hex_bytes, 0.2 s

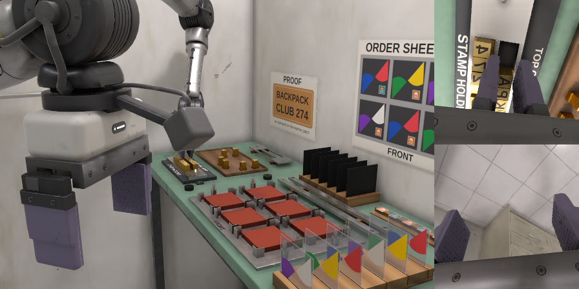R -105 156 337, 0 100 0, -35 0 -94, 94. L -115 390 1394, -13 94 31, 92 0 39, 19. Base. Camera 1326, 0 25 97, 100 2 0

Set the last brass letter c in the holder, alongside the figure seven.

8008008008008008000008838A6741800800800A8B800800800
